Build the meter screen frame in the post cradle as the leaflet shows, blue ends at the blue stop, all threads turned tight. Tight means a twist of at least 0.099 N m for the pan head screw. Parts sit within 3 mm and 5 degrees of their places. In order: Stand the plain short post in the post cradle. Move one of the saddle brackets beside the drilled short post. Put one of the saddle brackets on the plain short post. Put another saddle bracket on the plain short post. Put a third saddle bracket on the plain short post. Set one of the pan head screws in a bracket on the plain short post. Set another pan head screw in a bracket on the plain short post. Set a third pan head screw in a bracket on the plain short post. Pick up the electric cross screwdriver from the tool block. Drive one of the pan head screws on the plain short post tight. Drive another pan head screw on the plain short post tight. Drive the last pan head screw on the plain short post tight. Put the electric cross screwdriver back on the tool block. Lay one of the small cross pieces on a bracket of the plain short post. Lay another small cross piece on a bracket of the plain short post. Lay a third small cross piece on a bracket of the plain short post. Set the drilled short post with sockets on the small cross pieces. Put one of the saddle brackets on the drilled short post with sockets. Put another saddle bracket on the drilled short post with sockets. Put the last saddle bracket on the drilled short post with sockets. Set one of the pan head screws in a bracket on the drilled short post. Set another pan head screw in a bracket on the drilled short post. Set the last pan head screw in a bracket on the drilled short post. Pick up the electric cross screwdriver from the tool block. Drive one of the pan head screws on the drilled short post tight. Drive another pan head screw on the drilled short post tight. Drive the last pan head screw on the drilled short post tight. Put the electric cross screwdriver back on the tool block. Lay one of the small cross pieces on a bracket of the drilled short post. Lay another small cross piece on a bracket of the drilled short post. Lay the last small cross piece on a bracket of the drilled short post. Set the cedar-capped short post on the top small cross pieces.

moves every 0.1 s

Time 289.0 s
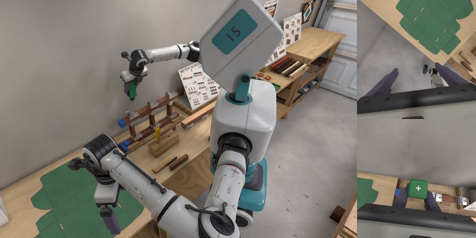C539 R432662505465586537573500568042e519613519 L453662337500600500498500600128e514611296

R500508501
R500509501
hold
R499509500
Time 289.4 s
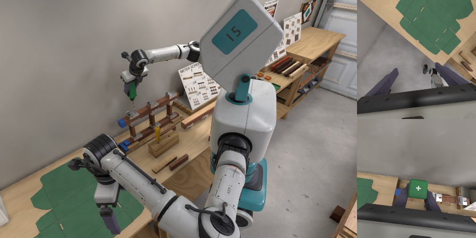C539 R432662505465586537573500568042e519613520 L453662337500600500498500600128e514611296

hold
R500509500
R500509501
hold
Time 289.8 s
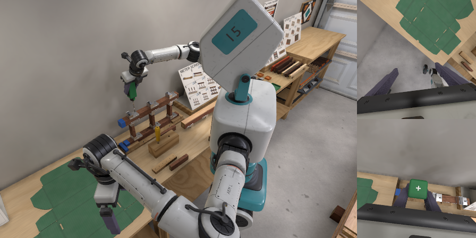C539 R432662505465586537573500568042e519614520 L453662337500600500498500600128e514611296

R499509501
R499509500
R500509500
R500509500
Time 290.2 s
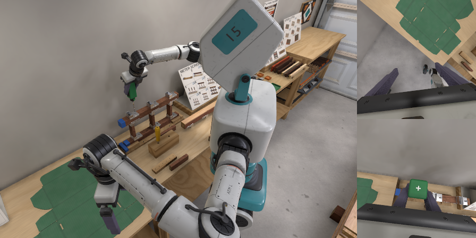C539 R432663505465586537573500568042e519614520 L453662337500600500498500600128e514611296

R500509501
R499509501
R499509501
hold
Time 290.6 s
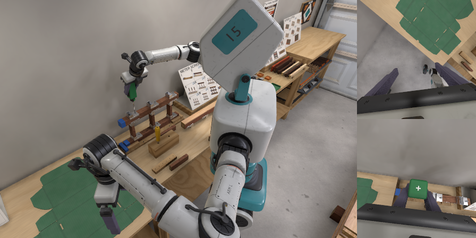C539 R432663505465586537573500568042e519614520 L453662337500600500498500600128e514611296

hold
R500508500
hold
hold
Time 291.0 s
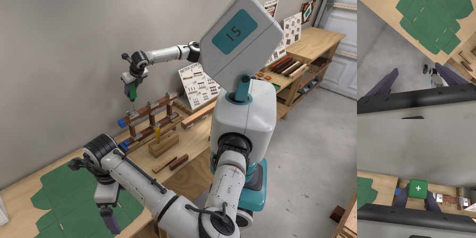C539 R432663505465586537572500569042e519614520 L454662337500600500498500600128e514611296

hold
hold
hold
hold
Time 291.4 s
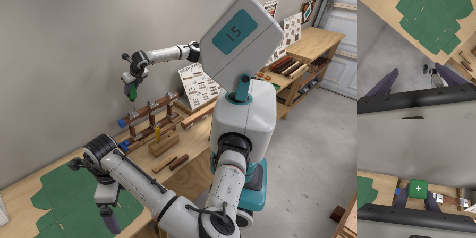C539 R432663505464586536572500570042e519614520 L453662337500600500498500600128e514611296

hold
R500504501
R500501501500501499500
R499499500500499500500
R500498500500497500500
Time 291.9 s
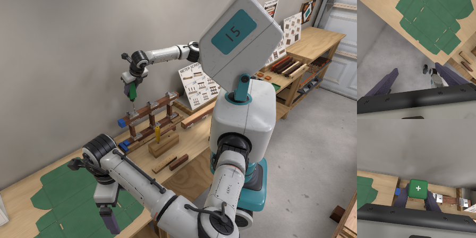C539 R432663505464586536571500570042e519614521 L453662337500600500498500600128e514611296

R500497499500497500500
R500496499500497500500
R500494500500497500500
R500494500
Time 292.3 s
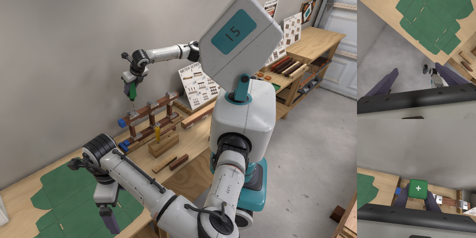C539 R432662505463586534568500574042e520614522 L453662337500600500498500600128e514611296

R500492500500499500500
R501487500
R506479505
R513474511500501501500
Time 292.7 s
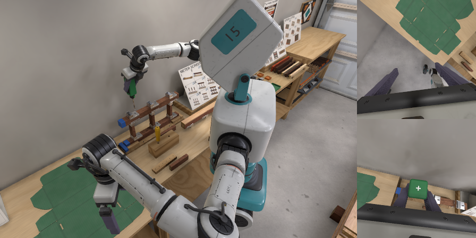C539 R432657506463586534567500574042e521611522 L453662337500600500498500600128e514611296

R523476522500503500500
R532481531500503500500e528490526
R538485536500503500500
R539489537500503499500
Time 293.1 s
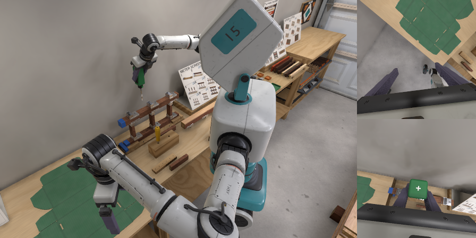C539 R445648518463586535570501572042e533608532 L453662337500600500498500600128e514611296

R535496534500503499500
R530502528500503499500
R520510519
R511515510500502500500
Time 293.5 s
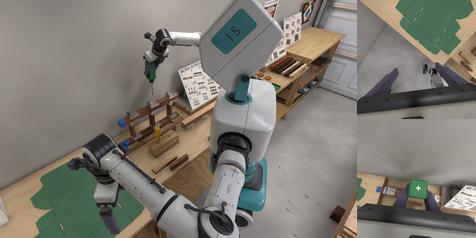C539 R458649530465586536572500569042e545610542 L453662337500600500498500600128e514611296

R504514504
R501508500
R500503499
R500501500
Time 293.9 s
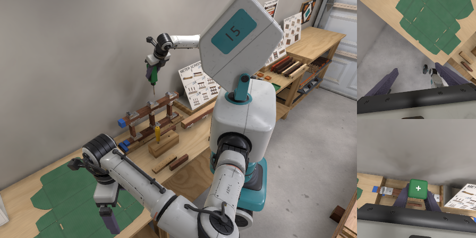C539 R459654531465586537573500568042e546612543 L453662337500600500498500600128e514611296

R500500500
hold
hold
R501503499
R501507499
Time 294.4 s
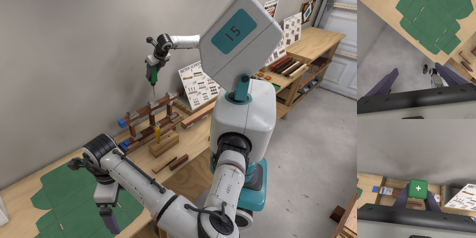C539 R459654531465586537573500568042e546613543 L453662337500600500498500600128e514611296

R500511500
R500512500
R501510499
R501506499
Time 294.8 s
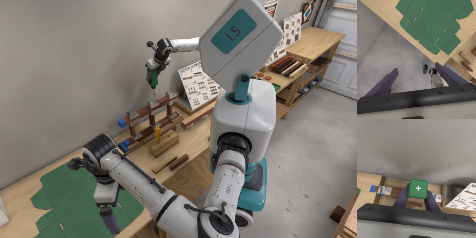C539 R459660531465586537573500568042e546615544 L453662337500600500498500600128e514611296

R500505500
R500505500
R500506500
R500507500
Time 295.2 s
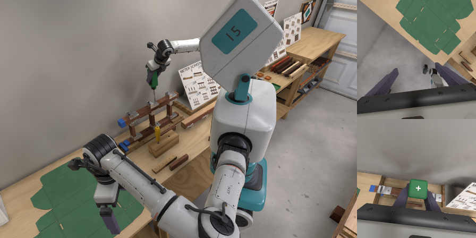C539 R460660531465586537573500568042e546615544 L453662337500600500498500600128e514611296

hold
hold
hold
hold
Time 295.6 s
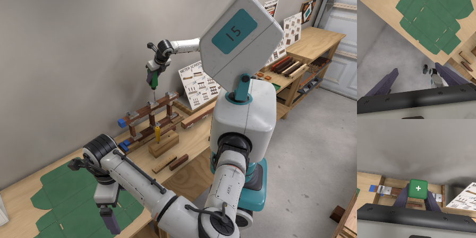C539 R460661531465586537573500568042e546616544 L453662337500600500498500600128e514611296

R500507501
R500508501
hold
R499508501
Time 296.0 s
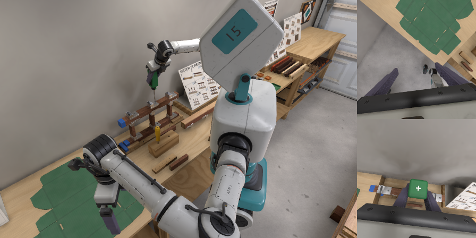C539 R460661531465586537573500568042e546616545 L453662337500600500498500600128e514611296

R499508501
hold
R500508500
R500508500
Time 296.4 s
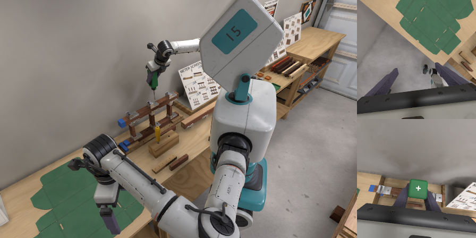C539 R460661531465586537573500568042e546616545 L453662337500600500498500600128e514611296

R500508501
R500509501
hold
R499509501
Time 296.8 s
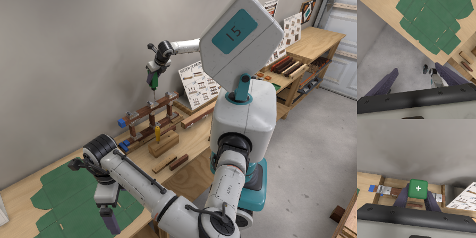C539 R460662531465586537573500568042e546616545 L453662337500600500498500600128e514611296

R499509501
hold
R500509501
hold
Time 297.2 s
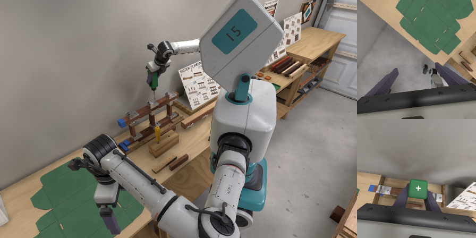C539 R460662531465586537573500568042e546616545 L453662337500600500498500600128e514611296

R500509501
R499509500
R499509500
R499509501
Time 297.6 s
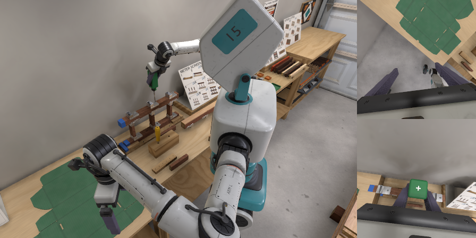C539 R460663531465586537573500568042e546616545 L453662337500600500498500600128e514611296

R500509501
R500509501
hold
R499509501
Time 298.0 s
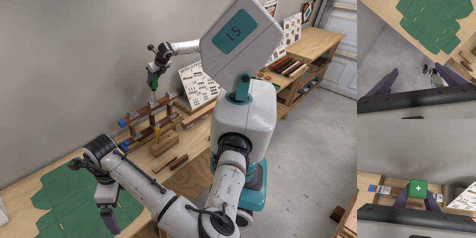C539 R460663531465586537573501568042e546617545 L453662337500600500498500600128e514611296

hold
hold
hold
hold
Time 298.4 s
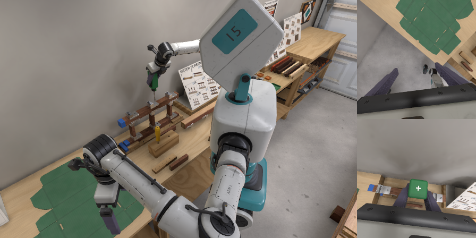C539 R460663531465586537573500569042e547617545 L453662337500600500498500600128e514611296

hold
hold
hold
R500508501
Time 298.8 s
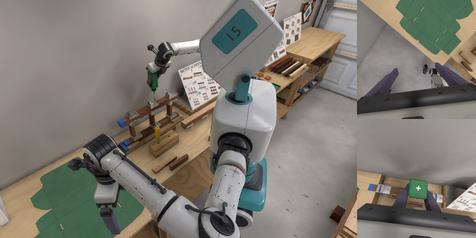C539 R460663531464586536572500570042e547617545 L453662337500600500498500600128e514611296

hold
hold
R500504501500502499500
R500501501500500499500
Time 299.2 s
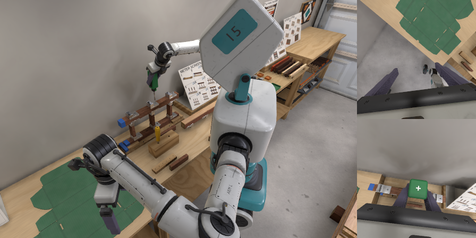C539 R460663531464586536571500570042e547617545 L453662337500600500498500600128e514611296

R499499501500499499500
R500498500500497500500
R500497500500496500500
R500496500500497500500
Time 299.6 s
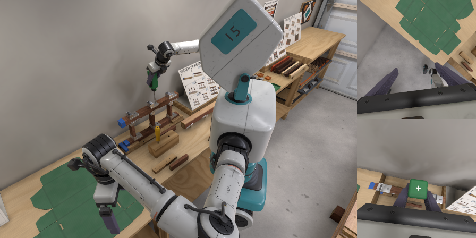C539 R459663531463586534568500573042e548617546 L453662337500600500498500600128e514611296

R500495500500498500500
R500495499500498500500
R500491499
R501486500
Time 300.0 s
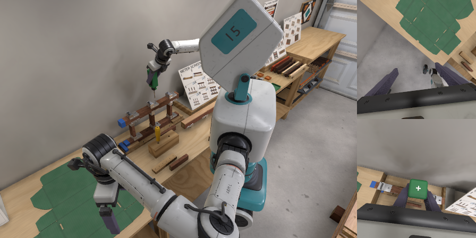C539 R459661531463587533567500575042e548617546 L453662337500600500498500600128e514611296

R506479505
R512475511500501500500e513490502
R523476522500503500500
R533481531501503500500
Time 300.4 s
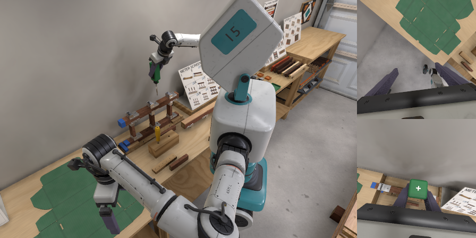C539 R465652536463587534568500573042e554613547 L453662337500600500498500600128e514611296

R538485536500503500500
R539490537500504500500
R535496533500504500500
R529501527500503500500
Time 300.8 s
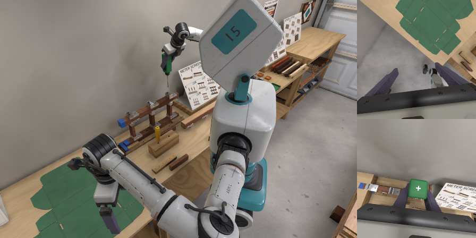C539 R481647551464586536571501570042e570618552 L453662337500600500498500600128e514611296

R519509518500502499500
R510515510501502499500
R504514504
R501508500
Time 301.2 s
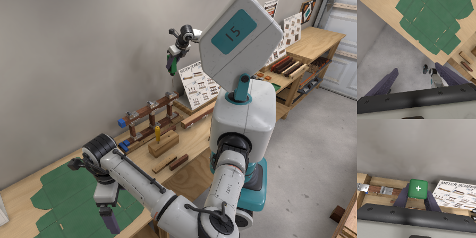C539 R487653557466586537573500568042e576622554 L453662337500600500498500600128e514611296

R501503500
R500501500
hold
hold
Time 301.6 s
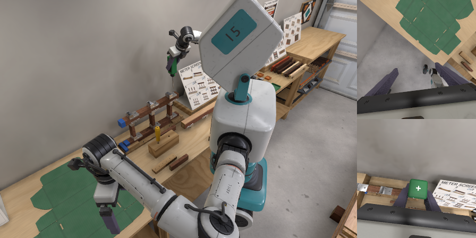C539 R487654557466586537573500568042e576623554 L453662337500600500498500600128e514611296

R500499499
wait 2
R501503499
R501508499
R500511499
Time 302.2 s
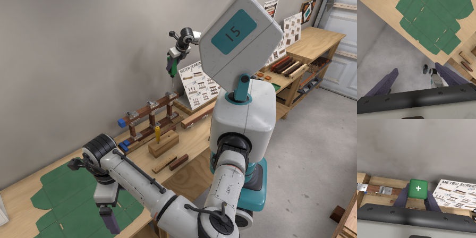C539 R487656556466586537573500568042e577624554 L453662337500600500498500600128e514611296

R500511500
R501510500
R501507500
R500505500
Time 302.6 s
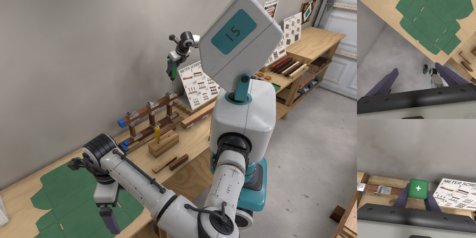C539 R487660556466586537573500568042e578625554 L453662337500600500498500600128e514611296

R500505500
R500506500500500500500
R500507500
hold
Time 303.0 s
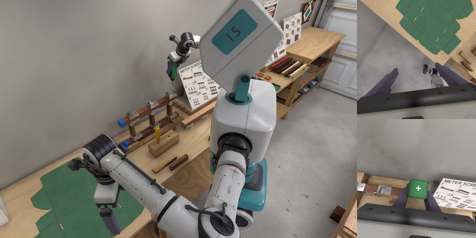C539 R487660556465586537573500568042e578626554 L453662337500600500498500600128e514611296

hold
R500507501
hold
hold
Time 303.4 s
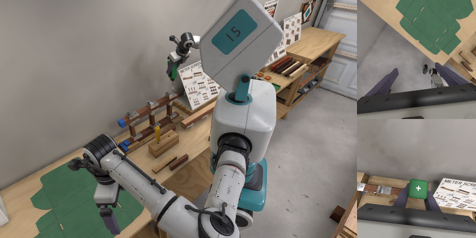C539 R487661556465586537573500568042e578626554 L453662337500600500498500600128e514611296

R500507500
R500507500
R500508500
hold
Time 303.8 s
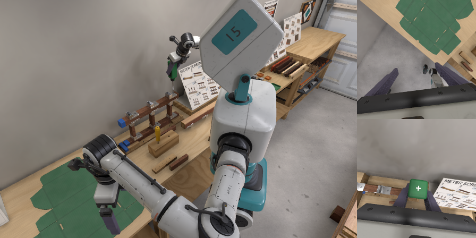C539 R487661556465586538573500568042e578626554 L453662337500600500498500600128e514611296

R500508501
hold
R500508501
hold
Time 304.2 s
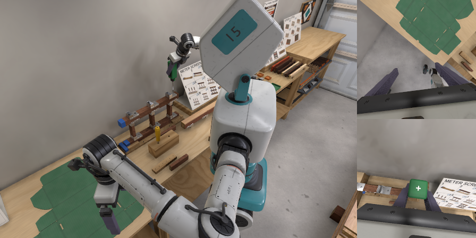C539 R487662556465586537573500568042e578626554 L453662337500600500498500600128e514611296

R500508500
R500508500
R500508501
R500508501
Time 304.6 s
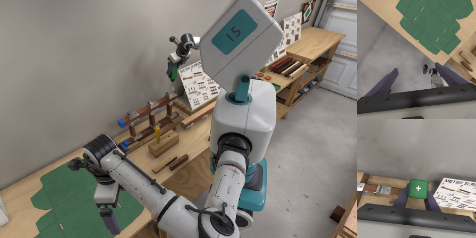C539 R487662556465586537573500568042e578626555 L453662337500600500498500600128e514611296

R500508501
R500508501
R500508501
R500509501
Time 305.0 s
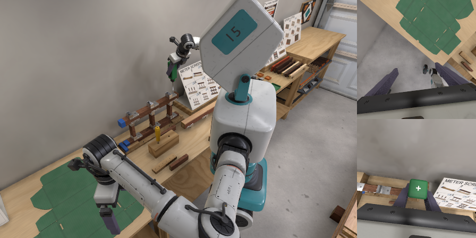C539 R487662556465586537573500568042e578626555 L453662337500600500498500600128e514611296

hold
hold
R500509501
hold
